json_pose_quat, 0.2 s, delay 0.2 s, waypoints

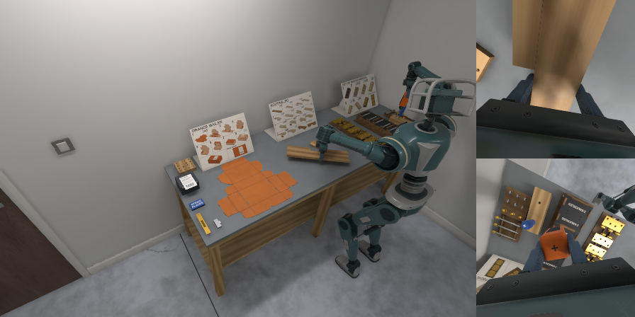R 439 -597 314, -15 -5 -99, -59 80 5, 42. L 473 178 52, 0 -1 -100, -75 66 -1, 76. Base. Camera -408 1347 1193, 66 -38 -65, -51 -86 -2
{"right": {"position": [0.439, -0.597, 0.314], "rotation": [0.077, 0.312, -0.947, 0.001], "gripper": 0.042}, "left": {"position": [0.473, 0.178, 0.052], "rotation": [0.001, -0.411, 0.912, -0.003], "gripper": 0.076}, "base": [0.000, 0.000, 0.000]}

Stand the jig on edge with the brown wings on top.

{"right": {"position": [0.392, -0.674, 0.314], "rotation": [0.103, 0.154, -0.983, 0.012], "gripper": 0.032}, "left": {"position": [0.473, 0.179, 0.050], "rotation": [-0.001, -0.414, 0.910, -0.006], "gripper": 0.066}}
